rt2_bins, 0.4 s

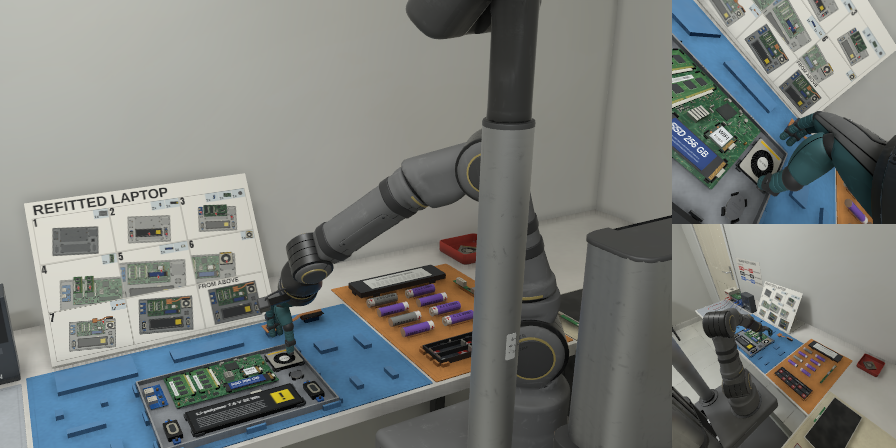R 394 245 48, 0 -1 -100, 100 0 0, 56, tips 13 5 105, 18 73 105, 3 74 105. Base. Camera -607 621 637, 85 -41 -34, -44 -90 -2

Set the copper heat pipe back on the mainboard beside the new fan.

0 128 128 128 128 128 128 69 128 116 127 124 140 127 129 98 100 128 128 128
